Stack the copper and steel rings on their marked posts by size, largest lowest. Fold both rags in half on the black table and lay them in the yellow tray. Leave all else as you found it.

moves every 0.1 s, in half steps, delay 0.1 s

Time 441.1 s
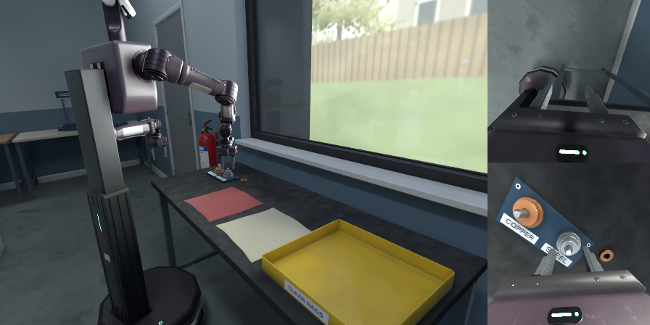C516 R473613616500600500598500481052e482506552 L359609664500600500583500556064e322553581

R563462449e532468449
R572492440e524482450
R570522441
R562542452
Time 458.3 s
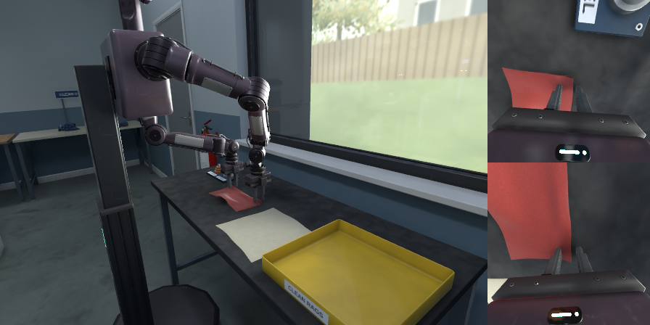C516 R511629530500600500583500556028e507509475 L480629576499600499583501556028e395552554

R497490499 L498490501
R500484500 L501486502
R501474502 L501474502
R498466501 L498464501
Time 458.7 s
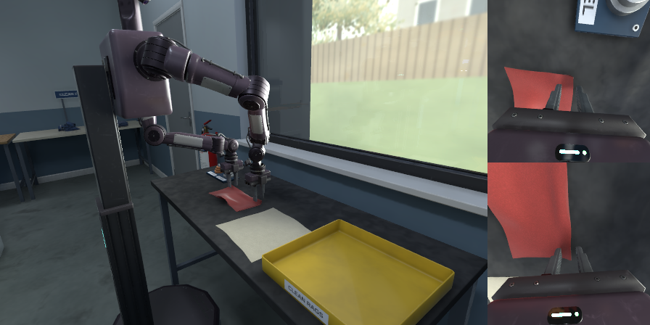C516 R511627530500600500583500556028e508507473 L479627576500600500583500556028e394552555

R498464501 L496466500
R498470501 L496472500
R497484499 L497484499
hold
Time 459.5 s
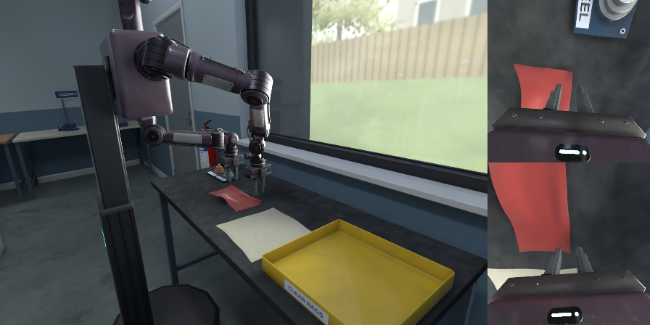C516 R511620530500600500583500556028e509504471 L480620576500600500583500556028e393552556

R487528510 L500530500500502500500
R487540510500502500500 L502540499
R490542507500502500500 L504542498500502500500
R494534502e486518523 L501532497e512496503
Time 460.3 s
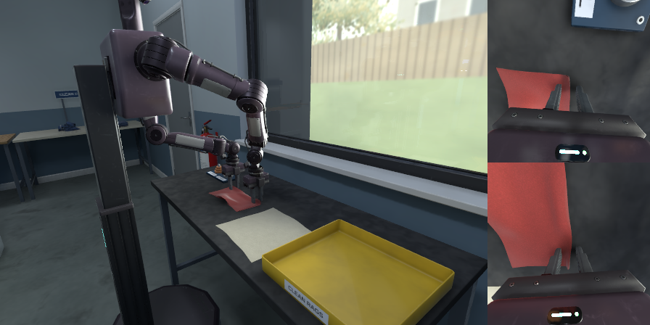C516 R509631532500600499584500554028e505511478 L481631576500600500584500554027e396552555

R495502498500500500472 L496502500502500499480
R497502499
L498502501
R497502497 L496502500
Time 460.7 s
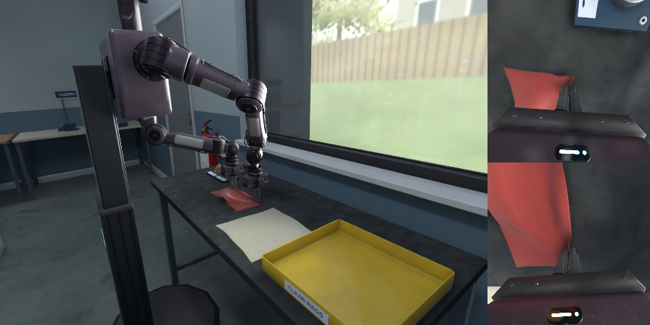C516 R508631532500600500584500554002e505511478 L480631575500600500584500554002e396552555

hold
R494502496
L493502499
hold
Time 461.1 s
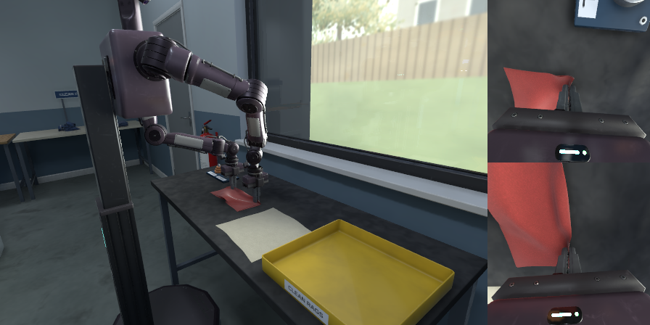C516 R508631532500600500584500554002e505511477 L480631575500600500584500554002e395552555

hold
R484484489 L483484492
R472464481 L471464484
R466442476 L464442478
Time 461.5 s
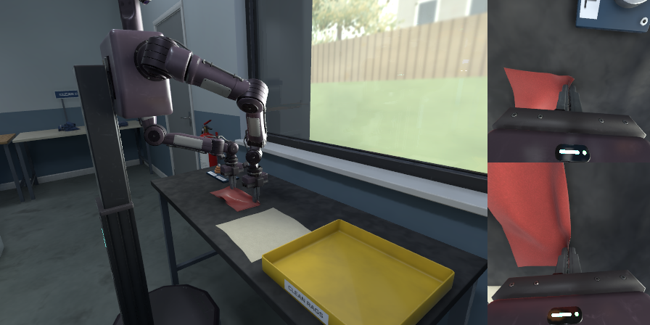C516 R506629530500600500584500554002e507509474 L478629574500600500584500554002e391553555

R460430474 L458430474
R461424475 L461426475
R465422480e515458469 L466422482500500500500
R474414485e514454477 L475416487504500494500
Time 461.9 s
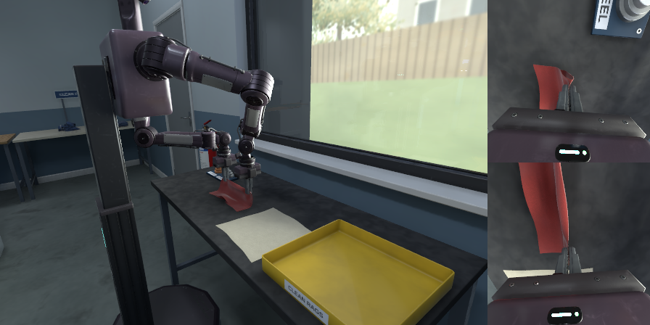C516 R499616525500600500584500554002e510503466 L471616569501600501584499554002e382554557

R477408488e511458476 L483410490508500488500
R479406487e509460475 L483406492511498484500
R481412486498496501500e508460477 L482408488512496482500
R487436486500486500500e504464485 L468434472507488486500
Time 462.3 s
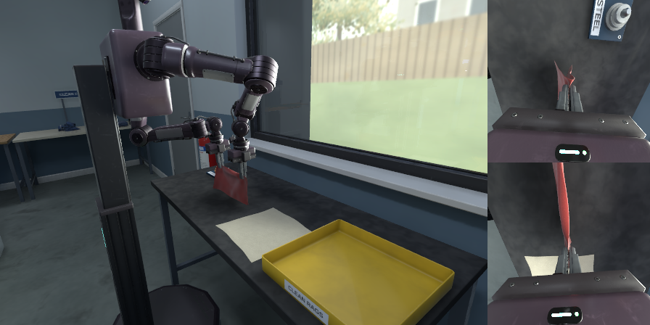C516 R494596522500600500584500554002e512493459 L466596567509599506583489554002e373553568

R491464484500476500500e503476486 L458464459501476491500
R493484488498476501500 L462484462498476494500
R494494492498482501500 L470494471498482496500
R496498495500490500500 L482498484497490499500
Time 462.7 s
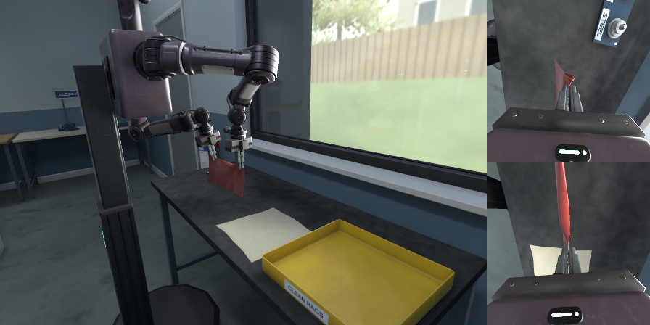C516 R492586519500600500575500566002e513488456 L459586559516598510574481565002e368550581

hold
R497500499
hold
hold
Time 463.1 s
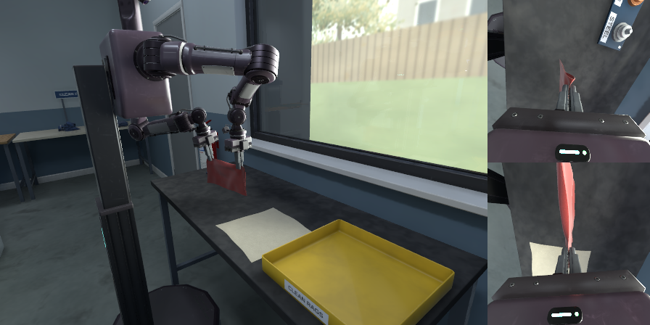C516 R492586519500600500573500569002e513488455 L457586557516598510571482568002e367549582

hold
hold
hold
hold
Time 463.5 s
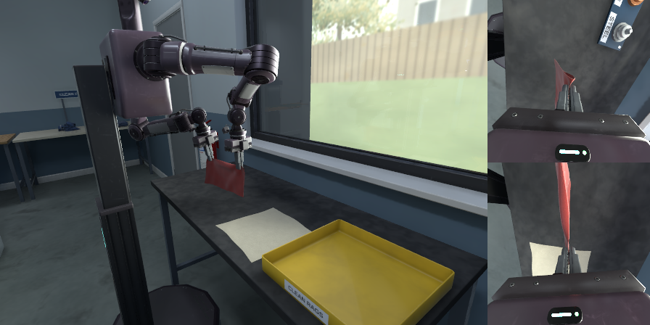C516 R492586519500600500573500569002e513488455 L457586557516598510571482568002e367549582

B500499500
B501495499
B501489498
B502483497
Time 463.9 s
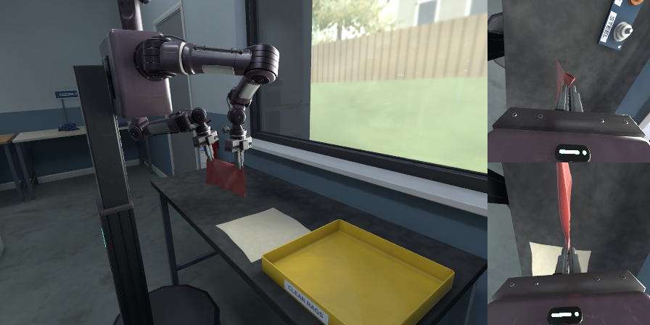C516 R492586518500600500573500569002e514488454 L457586557516598510571482568002e368549582

B502477496
B503471495
B503466495
B504462494
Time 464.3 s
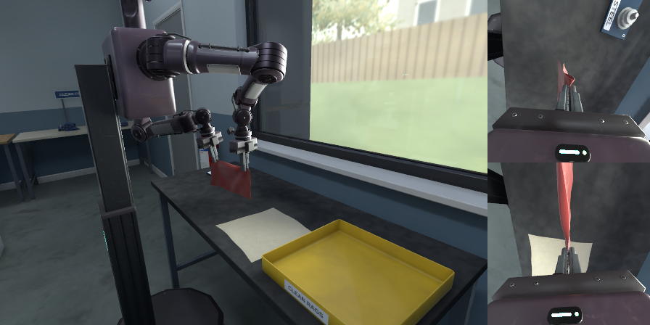C516 R500586508500600500574500568002e521488442 L465586547516598509572482567002e378549571

B504458493
L499500498 B504454492
B505450492
B505446491
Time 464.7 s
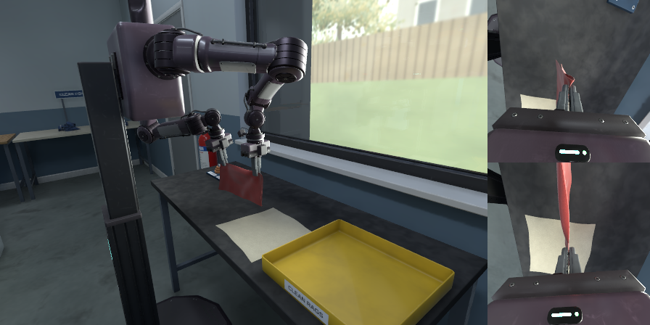C516 R510586493500600500575500566002e530488428 L477586532516598509573482566002e388549560

B505443490
B505441490
B506440490
B506438490
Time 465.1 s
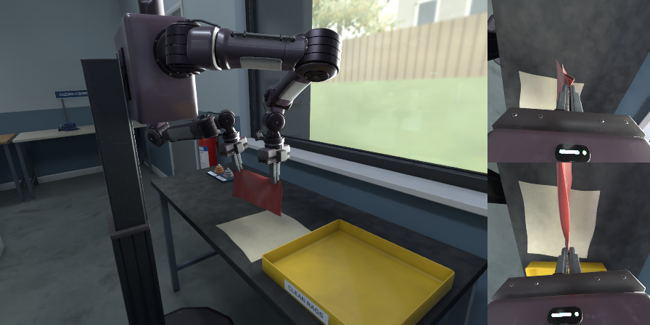C516 R528586466500600500577500564002e547488398 L496586507517598509575482563002e410549535

B506437490
B506437490
B506438489
B505439490
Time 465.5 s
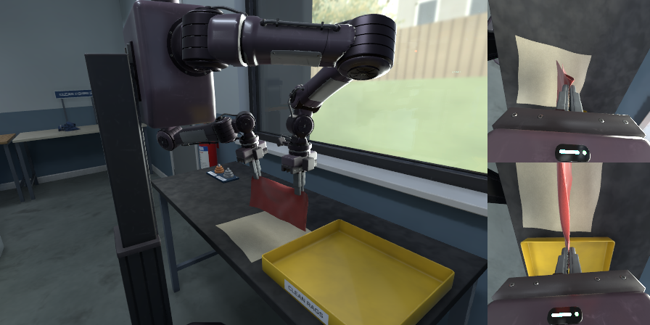C516 R542586443500600500579500562002e557488377 L511586485517598508577482561002e424549518

B505440490
B505442490
B505444491
B505447492
